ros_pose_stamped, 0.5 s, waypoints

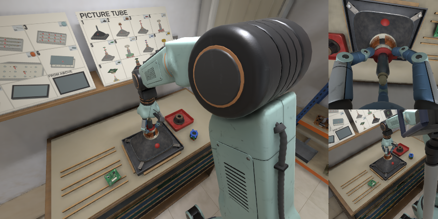R 439 -4 177, 0 0 -100, 41 91 0, 41, tips 0 -29 146, 25 14 147, -23 13 147. Base. Camera 47 165 662, 63 -40 -67, -54 -84 0
pose: {position: {x: 0.4395, y: -0.0039, z: 0.1775}, orientation: {x: -0.209, y: -0.978, z: -0.002, w: 0.000}}
gripper: {position: 0.0406}
thumb: {thumb_x: 0.0000, thumb_y: -0.0290, thumb_z: 0.1464}
index: {index_x: 0.0251, index_y: 0.0144, index_z: 0.1467}
middle: {middle_x: -0.0233, middle_y: 0.0134, middle_z: 0.1468}
base: {forward: 0.0000, left: 0.0000, turn_left: 0.000}

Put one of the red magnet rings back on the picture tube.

pose: {position: {x: 0.4394, y: -0.0039, z: 0.1739}, orientation: {x: -0.209, y: -0.978, z: -0.002, w: -0.001}}
gripper: {position: 0.0259}
thumb: {thumb_x: 0.0000, thumb_y: -0.0279, thumb_z: 0.1462}
index: {index_x: 0.0231, index_y: 0.0123, index_z: 0.1455}
middle: {middle_x: -0.0214, middle_y: 0.0124, middle_z: 0.1458}
base: {forward: -0.0001, left: 0.0000, turn_left: 0.000}
